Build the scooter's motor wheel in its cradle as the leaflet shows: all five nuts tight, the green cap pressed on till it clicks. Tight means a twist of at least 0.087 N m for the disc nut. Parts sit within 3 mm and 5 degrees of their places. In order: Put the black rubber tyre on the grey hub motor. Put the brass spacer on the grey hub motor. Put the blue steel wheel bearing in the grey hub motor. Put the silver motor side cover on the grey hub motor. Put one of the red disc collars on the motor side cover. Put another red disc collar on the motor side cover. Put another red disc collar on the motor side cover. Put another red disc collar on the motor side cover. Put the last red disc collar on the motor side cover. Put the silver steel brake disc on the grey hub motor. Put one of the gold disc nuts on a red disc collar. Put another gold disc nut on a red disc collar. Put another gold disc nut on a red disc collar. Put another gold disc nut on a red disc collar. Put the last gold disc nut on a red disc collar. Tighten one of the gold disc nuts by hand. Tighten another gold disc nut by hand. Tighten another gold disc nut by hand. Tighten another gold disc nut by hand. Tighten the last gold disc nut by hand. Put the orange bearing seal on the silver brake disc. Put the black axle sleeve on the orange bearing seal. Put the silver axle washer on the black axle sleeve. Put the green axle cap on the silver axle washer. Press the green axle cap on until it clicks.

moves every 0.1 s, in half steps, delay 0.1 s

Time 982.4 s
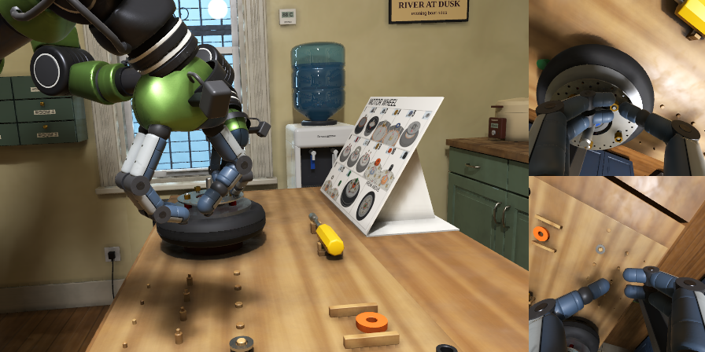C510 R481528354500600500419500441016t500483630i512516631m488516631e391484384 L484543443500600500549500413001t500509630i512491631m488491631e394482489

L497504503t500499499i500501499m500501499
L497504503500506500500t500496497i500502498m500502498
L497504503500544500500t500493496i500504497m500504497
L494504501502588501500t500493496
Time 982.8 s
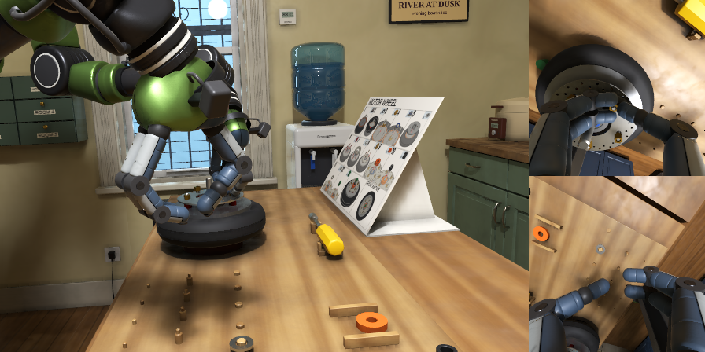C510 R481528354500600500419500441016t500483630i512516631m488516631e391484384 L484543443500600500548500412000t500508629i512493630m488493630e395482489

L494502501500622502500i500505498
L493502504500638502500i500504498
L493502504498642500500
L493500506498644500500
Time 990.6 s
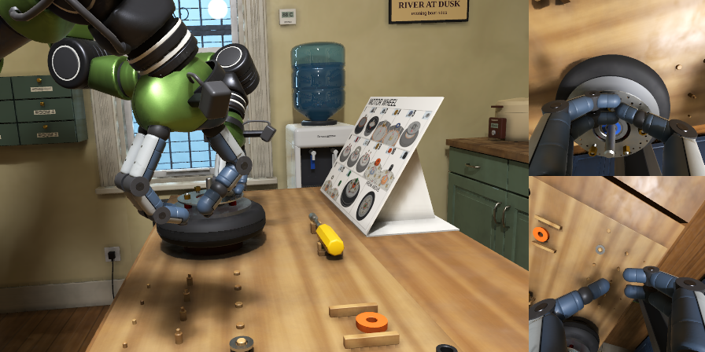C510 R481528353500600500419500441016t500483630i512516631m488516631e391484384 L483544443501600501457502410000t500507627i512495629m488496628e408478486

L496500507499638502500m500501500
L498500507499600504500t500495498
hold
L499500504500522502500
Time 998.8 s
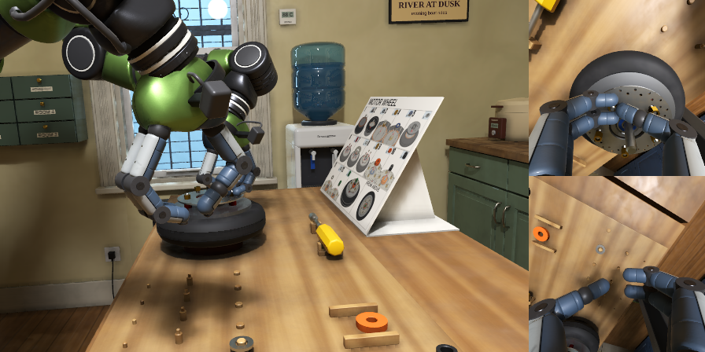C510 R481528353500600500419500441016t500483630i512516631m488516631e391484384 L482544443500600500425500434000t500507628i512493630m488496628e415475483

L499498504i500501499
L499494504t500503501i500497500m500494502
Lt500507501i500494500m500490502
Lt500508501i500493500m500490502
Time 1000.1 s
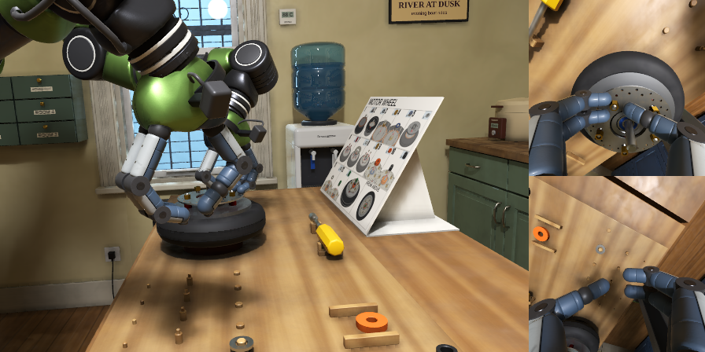C510 R481528353500600500419500441016t500483630i512516631m488516631e391484384 L483543443500600501435500424014t500516630i512485630m488485630e413476484

L498498500500402498500
L500498500500400498500
L500498500498400499500
L500500500498398499500
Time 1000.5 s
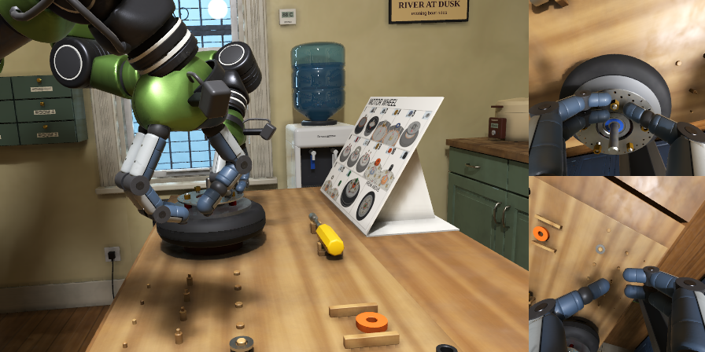C510 R481528354500600500419500441016t500483630i512516631m488516631e391484384 L483543443500600501485501401014t500516630i512485630m488485630e404480487

L500500502498398499500
L500498502500398498500
L500498502500404498500
L500498502500432498500
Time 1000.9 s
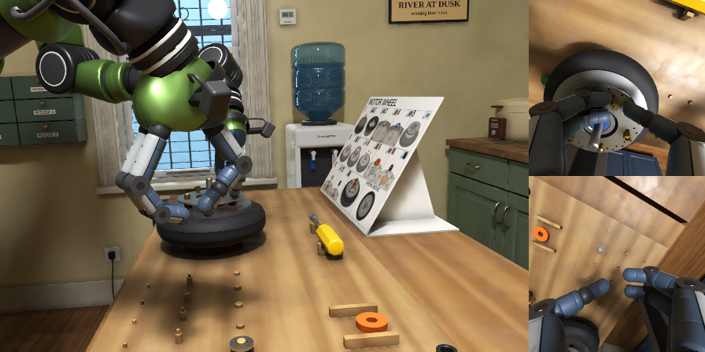C510 R481528354500600500419500441016t500483630i512516631m488516631e391484384 L484543443499600501541501409014t500516630i512485630m488485630e396482489

L501498506500462498500
L502498508
L502500510
hold
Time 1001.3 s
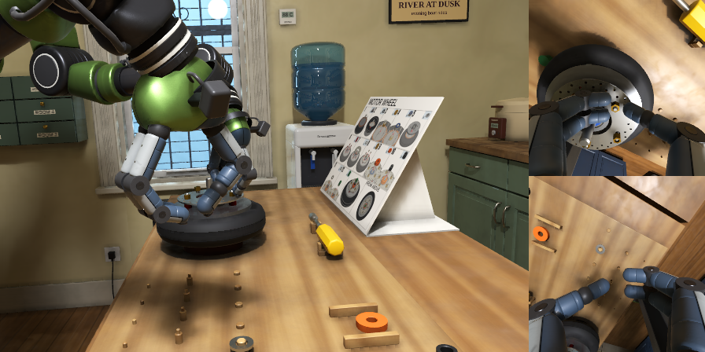C510 R481528354500600500419500441016t500483630i512516631m488516631e391484384 L484543444500600501555501417014t500516630i512485630m488485630e394483490

hold
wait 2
Lt500495500i500505500m500505500
hold
Lt500495500i500505500m500505500
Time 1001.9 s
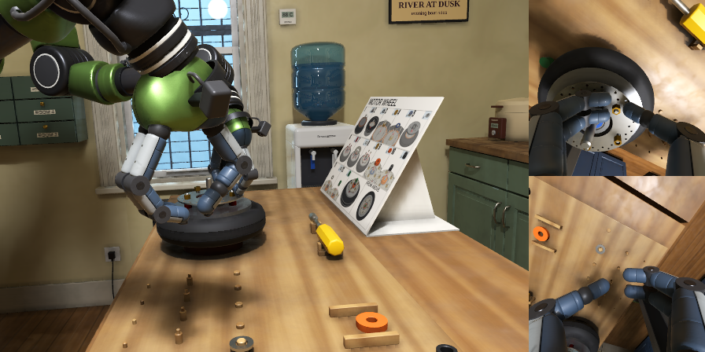C510 R481528354500600500419500441016t500483630i512516631m488516631e391484384 L485543444500600501555501417009t500514630i512487631m488487631e394483490

Lt500495500i500505500m500505500
Lt500500499i500505500m500501500
Li500505500m500500499
Lt500495497i500501499m500504498
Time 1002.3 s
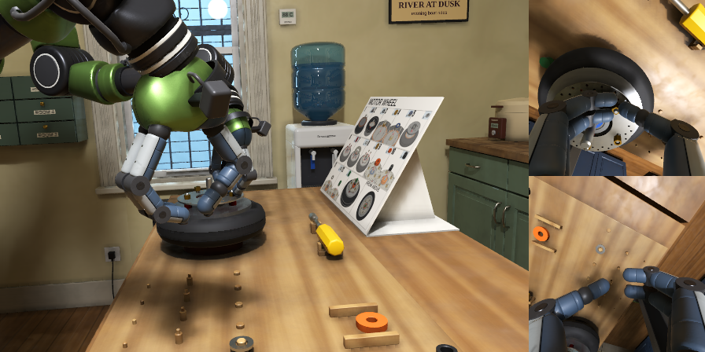C510 R481528354500600500419500441016t500483630i512516631m488516631e391484384 L485543444500600501555501417003t500511630i512493631m488489631e394483490

Lt500488493i500505496m500509495
Lt500483489i500509493m500513493
Li500509494m500515491
Lm500517490
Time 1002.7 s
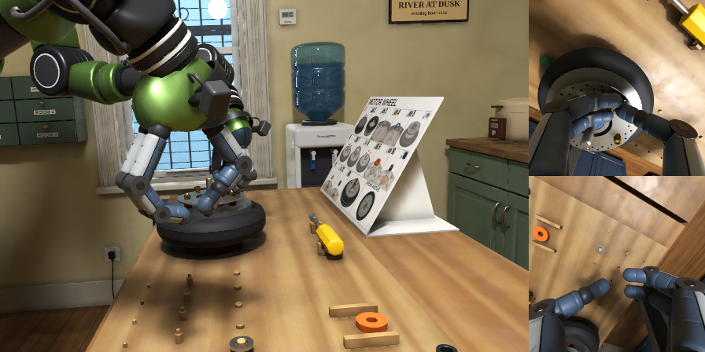C510 R481528353500600500419500441016t500483630i512516631m488516631e391484384 L485543444500600501555501417000t500507627i512499627m488489631e394483490

Lt500486491
hold
L497502503
L497506503
L497510503
L497512503500504500500i500506496m500518489
L496514501500524500500
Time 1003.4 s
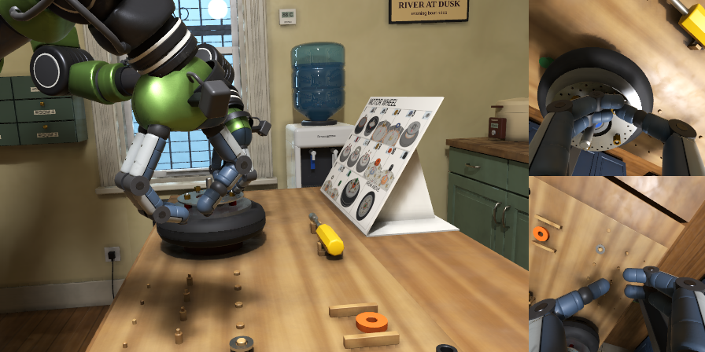C510 R481528354500600500419500441016t500483630i512516631m488516631e391484384 L485543444500600501555500416000t500507627i512499627m488489631e394482489

L496514501500548500500
L498514500500566502500
L498512500500574502500
L496512501500578502500t500487493m500519488
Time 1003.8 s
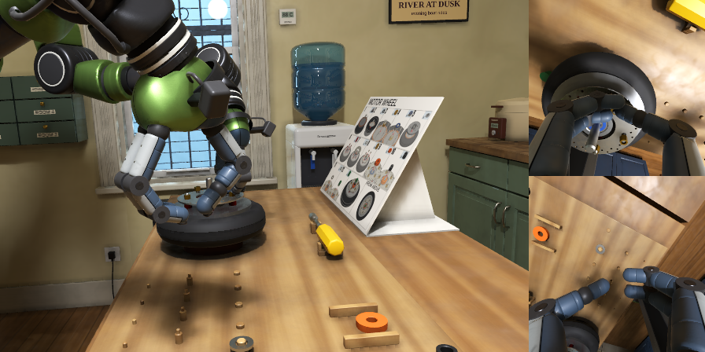C510 R481528353500600500419500441016t500483630i512516631m488516631e391484383 L485543444500600501528501404000t500506627i512500627m488488631e399481489

L496512501498578500500
L496512501498580500500
L496512501498576500500
L496512501500556500500
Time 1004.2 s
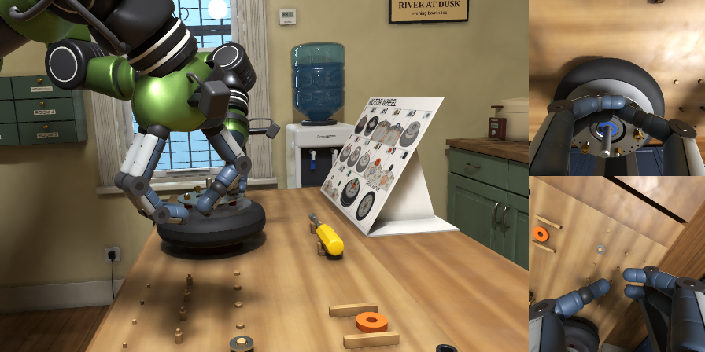C510 R481528353500600500419500441016t500483630i512516631m488516631e391484383 L485543443500600500485500401000t500506627i512500627m488488631e406479487

hold
hold
Lt500488494m500520487
hold
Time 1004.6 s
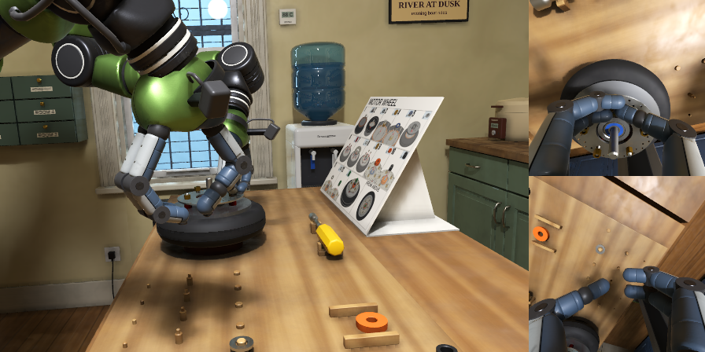C510 R481528353500600500419500441016t500483630i512516631m488516631e391484383 L485543443500600501472501404000t500506627i512500627m488488631e408479486

hold
L497508505t500494497i500503498m500511494
L497506505t500500499i500501500m500501500
L497502505t500502500i500498500m500499500
L497500503t500503500i500497500m500497500
L495496503t500504501i500496500m500495500
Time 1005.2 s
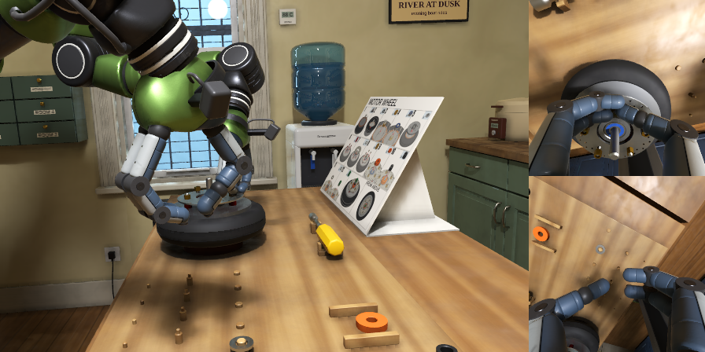C510 R481528353500600500419500441016t500483630i512516631m488516631e391484383 L485543443500600501472501404000t500508626i512499627m488488631e408479486

Lt500507502i500490502m500495500
Lt500508503i500490503m500499500
Li500491502
Lt500502501i500495502m500501499
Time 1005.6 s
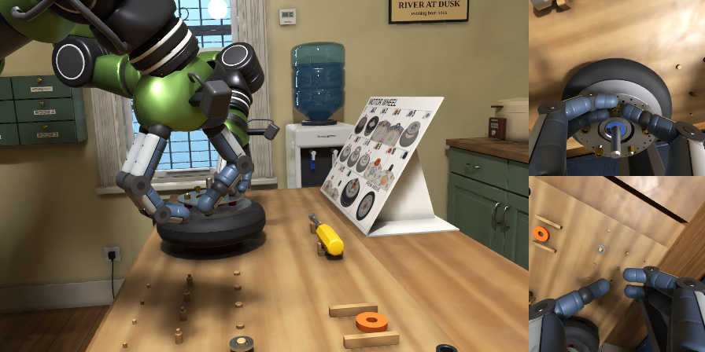C510 R481528354500600500419500441016t500483630i512516631m488516631e391484384 L484543443500600501472501404012t500515629i512490629m488484631e407479486

L500498500i500497501
hold
hold
hold
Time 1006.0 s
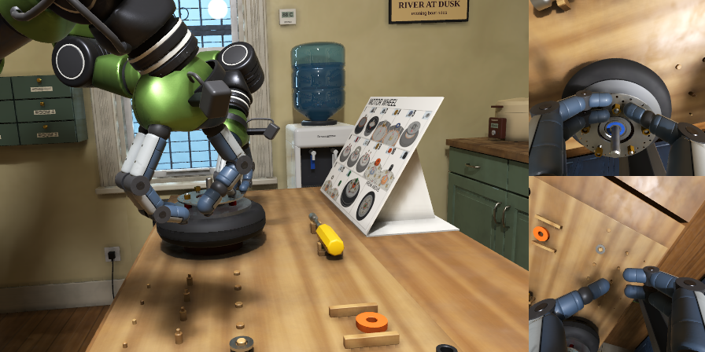C510 R481528354500600500419500441016t500483630i512516631m488516631e391484384 L485543443500600501472501404014t500516629i512486630m488485630e407479486

L499498502500472500500
L497498505500448500500
L497500503500448500500
hold
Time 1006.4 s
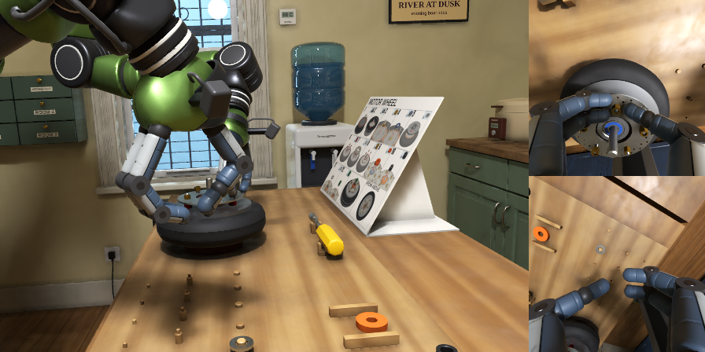C510 R481528354500600500419500441016t500483630i512516631m488516631e391484384 L485543443500600501488501401014t500516629i512486630m488485630e404480487

hold
hold
hold
Lt500496500i500504500m500504500
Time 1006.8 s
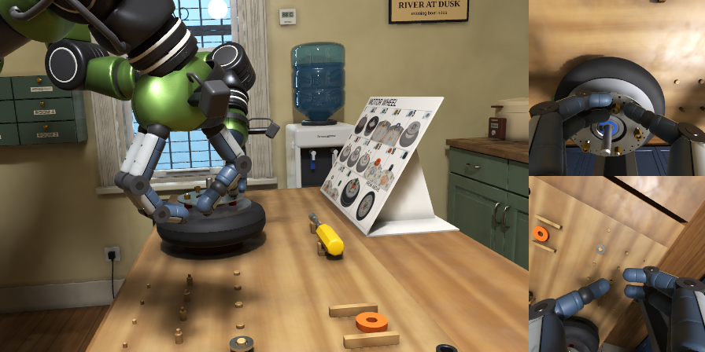C510 R481528354500600500419500441016t500483630i512516631m488516631e391484384 L485543443500600501497501400014t500516629i512486630m488485630e403480488

L497498503t500495500m500505500
Lt500495500i500504500m500505500
Lt500495500i500504500m500505500
Lt500495500i500504500m500505500
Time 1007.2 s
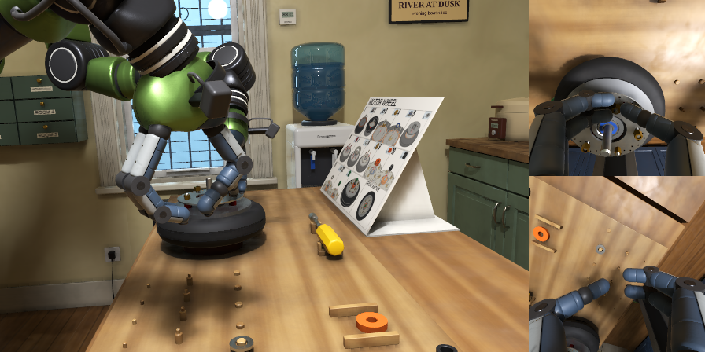C510 R481528354500600500419500441016t500483630i512516631m488516631e391484384 L485543444500600501497501400005t500511629i512490630m488489631e403480488

Lt500501500i500504500m500500499
Li500505500m500500499
Lt500493495i500503498m500506496
Lt500487492i500505496m500509496
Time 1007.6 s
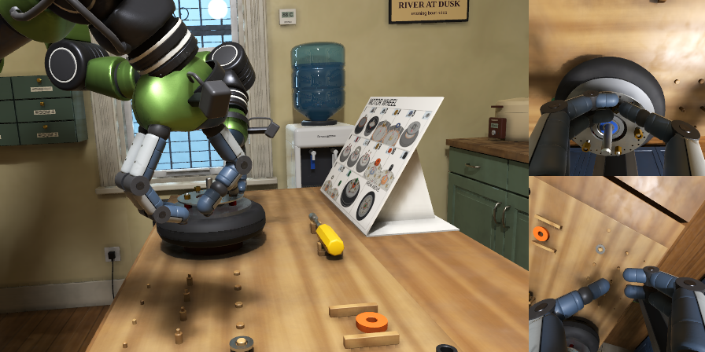C510 R481528354500600500419500441016t500483630i512516631m488516631e391484384 L485543444500600501497501400002t500511630i512495630m488490631e403480488

hold
Lt500492496m500510495
Li500502499m500511494
Lt500491495i500503498m500512493
L499502502m500513493
L499506502
L499510502t500490494i500503498m500514492
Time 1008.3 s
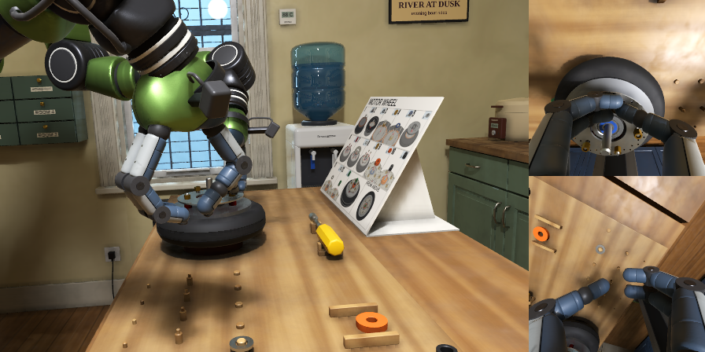C510 R481528353500600500419500441016t500483630i512516631m488516631e391484384 L485543443500600501497501400000t500507628i512498627m488489631e403480488

L497512503
L497514503500512500500
L498514500500536500500t500489493i500504497m500515491
L496514501500558500500
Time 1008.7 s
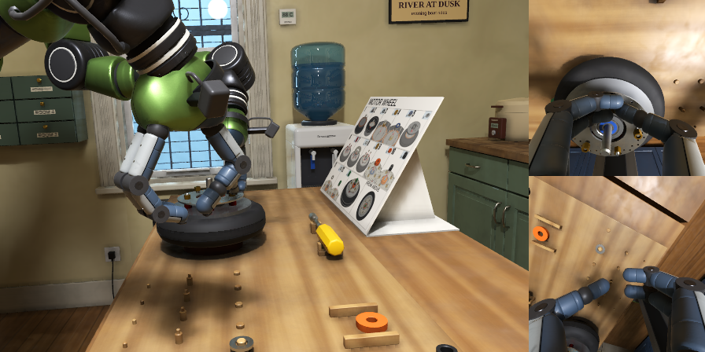C510 R481528354500600500419500441016t500483630i512516631m488516631e391484383 L485543443500600501494501400000t500507627i512498627m488489631e404480487

L496512501500572500500i500504497m500517490
L496512501500576502500
L496512501500578502500
L494510501500580502500t500488493i500505497m500519488
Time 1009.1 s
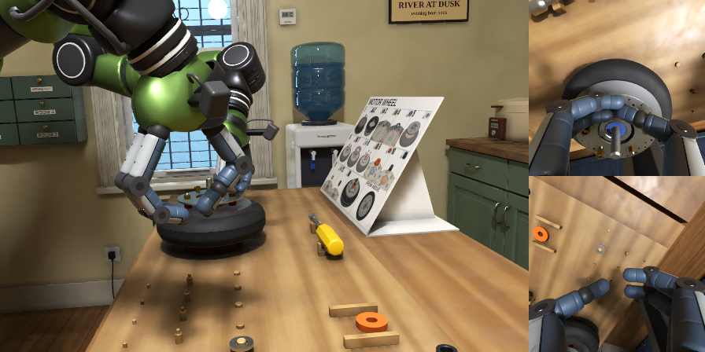C510 R481528353500600500419500441016t500483630i512516631m488516631e391484383 L485543443500600501457501410000t500507627i512499626m488488631e411477485

L494510501498580500500
L494510501499566502500
L497510503499544502500
hold
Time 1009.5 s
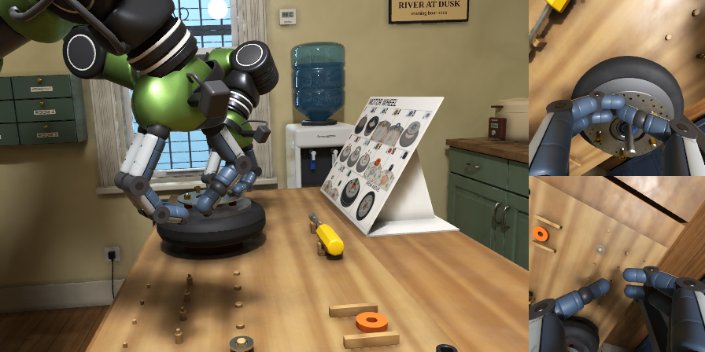C510 R481528353500600500419500441016t500483630i512516631m488516631e391484383 L484543442500600500425500434000t500507627i512500626m488488631e417474482

L497510505500508500500
hold
hold
L499506504t500491496i500504498m500515491
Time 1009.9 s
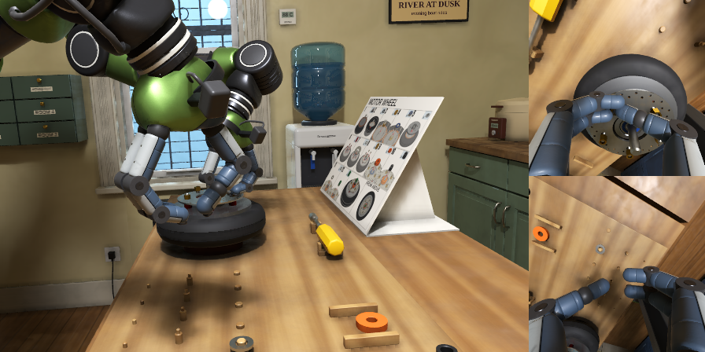C510 R481528353500600500419500441016t500483630i512516631m488516631e391484383 L484543442500600501422500438000t500507627i512500626m488488631e418474482

L499504504t500497498i500501499m500506497
L499502504t500501500i500499500m500499500
L499498502t500502500i500498500m500498500
Lt500503500i500497500m500496500
L497496503t500505500i500496500m500495500
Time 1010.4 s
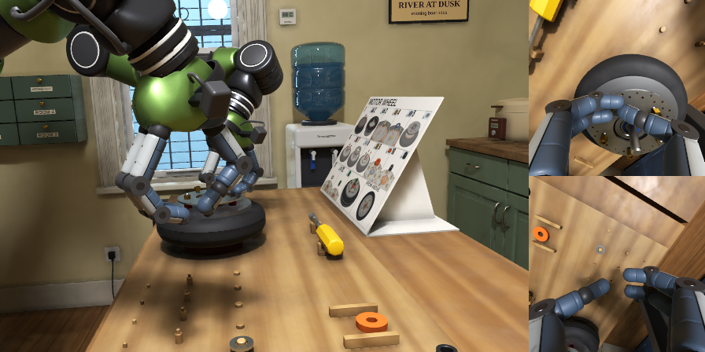C510 R481528353500600500419500441016t500483630i512516631m488516631e391484384 L484543442500600501421500438000t500508626i512498627m488487631e417474482

Lt500507502i500490502m500498500
Lt500506503i500490503
Li500492503
hold
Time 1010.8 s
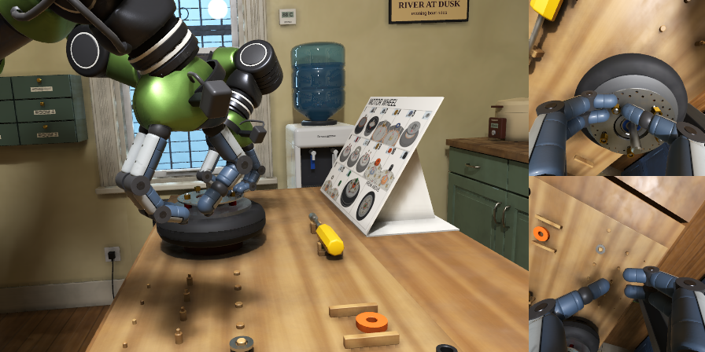C510 R481528354500600500419500441016t500483630i512516631m488516631e391484384 L484543443500600501421500438012t500515629i512489629m488484631e417474482

hold
Li500498501
L499498502500494500500
L499498502500468500500
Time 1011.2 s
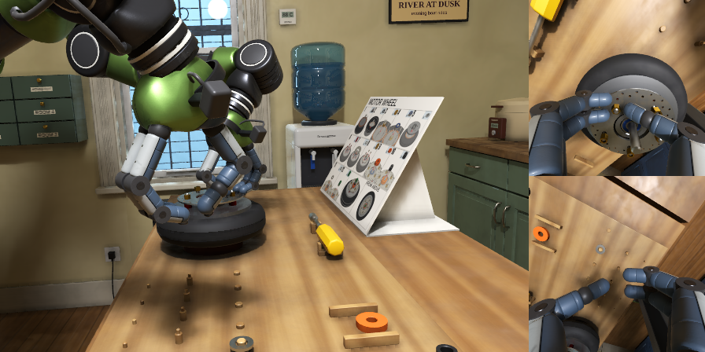C510 R481528354500600500419500441016t500483630i512516631m488516631e391484384 L484543443500600501422500438014t500516629i512485630m488485631e417474482

L499498504500436498500
L499500504500412498500
L498500507500400498500
L500498506498396500500
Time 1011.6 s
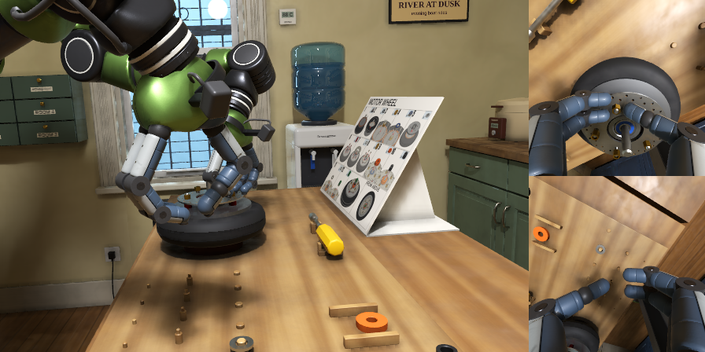C510 R481528353500600500419500441016t500483630i512516631m488516631e391484384 L484543443500600501453501412014t500516629i512485631m488485631e411477485

L498498507498396499500
L497498505498396499500
L497500505500396498500
L497498505500396498500
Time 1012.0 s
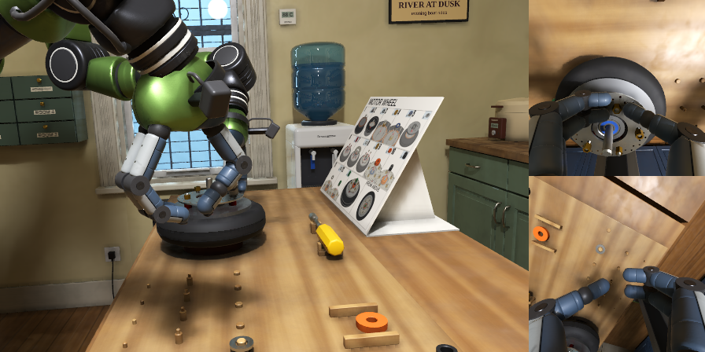C510 R481528354500600500419500441016t500483630i512516631m488516631e391484384 L485543444499600501510501401014t500516629i512485631m488485631e401481488

L497498505500402498500
L497498503500430498500m500500499
hold
L498500500500486498500
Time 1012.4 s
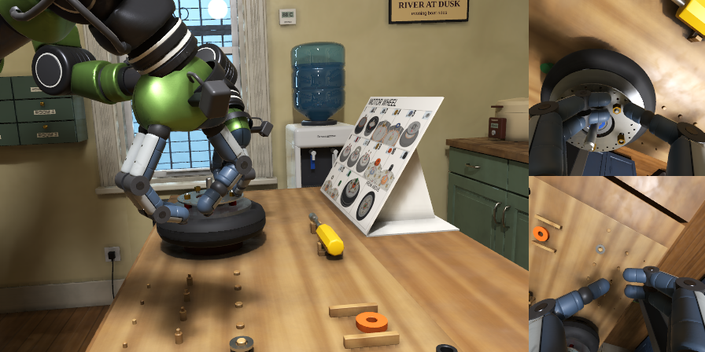C510 R481528354500600500419500441016t500483630i512516631m488516631e391484384 L484543444500600500552501414014t500516629i512485631m488485630e395482489

hold
hold
hold
hold
Lt500495500i500505500m500504500
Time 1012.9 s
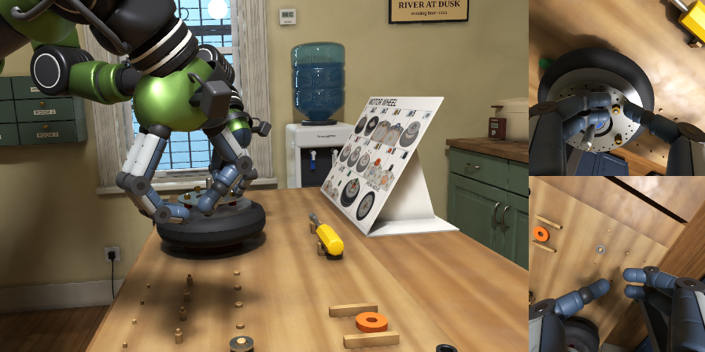C510 R481528354500600500419500441016t500483630i512516631m488516631e391484384 L484543444500600500553500415014t500516629i512485631m488485630e394483490

hold
Lt500495500i500505500m500504500
Lt500495500i500505500m500504500
Lt500501500i500505500m500504501
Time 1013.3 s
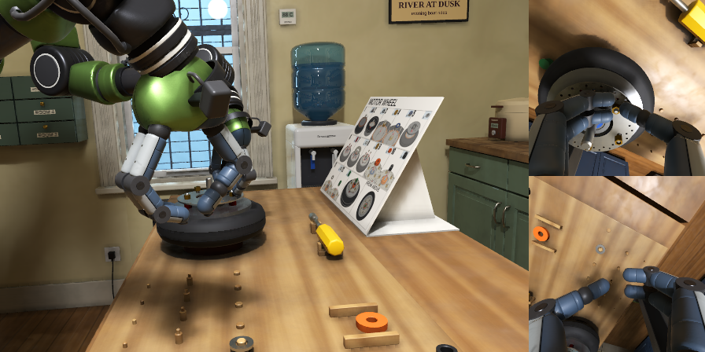C510 R481528354500600500419500441016t500483630i512516631m488516631e391484384 L484543444500600500553500415004t500511630i512491631m488489630e394483490

Lt500501500i500505500m500499500
Lt500496497i500502498m500503498
Lt500488493i500505496m500507496
Lt500486491i500506495m500509495
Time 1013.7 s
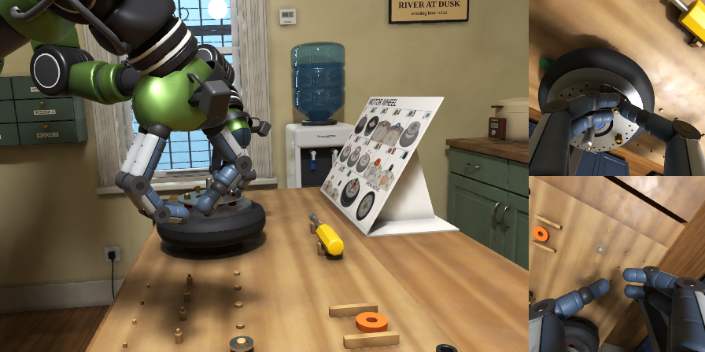C510 R481528354500600500419500441016t500483630i512516631m488516631e391484384 L484543444500600500553500415000t500508628i512495629m488489630e394483490

Lt500490494
Lt500490494i500504498m500511494
Li500504498
Lt500489493m500512493
L497502503i500504498m500513493
L497506503t500488492
L497510503i500505497m500514492
L497512503500504500500
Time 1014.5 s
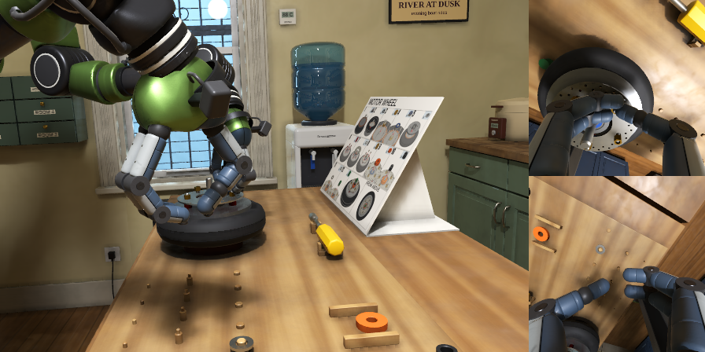C510 R481528353500600500419500441016t500483630i512516631m488516631e391484384 L485543444500600500553500415000t500507627i512499627m488488631e394482490

L497512503500524500500t500487491m500515492
L498512500500546502500
L498512500500566502500t500486491i500505496m500516491
L496512501500574500500
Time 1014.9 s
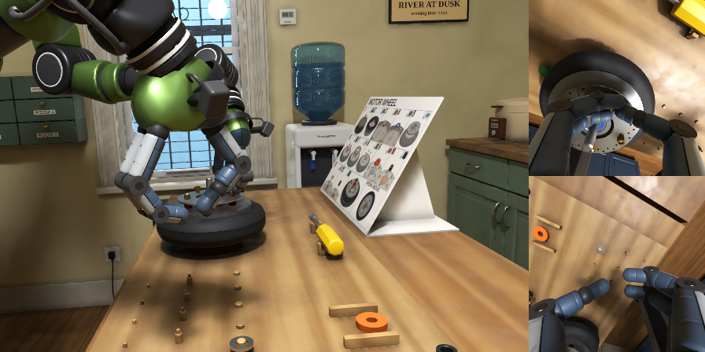C510 R481528353500600500419500441016t500483630i512516631m488516631e391484383 L485543444500600501536501407000t500506626i512500627m488488631e397482489

L496510501500578500500
L496510501500578500500
L496510501500580500500
L496510501498576500500
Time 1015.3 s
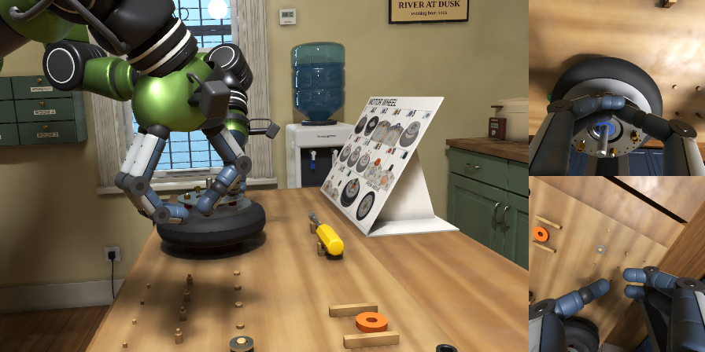C510 R481528353500600500419500441016t500483630i512516631m488516631e391484383 L485543443500600501494501400000t500506626i512500626m488488631e404480487

L497510503498556500500
Lt500487492i500505497m500518490
hold
hold
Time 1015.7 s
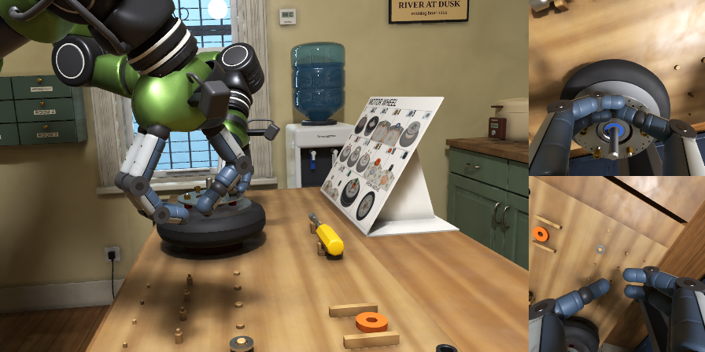C510 R481528353500600500419500441016t500483630i512516631m488516631e391484383 L485543443500600500470500404000t500506626i512500626m488487631e408479486

hold
L497506505t500490494i500504497m500514492
L497504505t500497498i500501499m500505498
L497500505t500501500i500499500m500499500
L497498505t500502500i500498500m500498500
Lt500503500i500497500m500496500
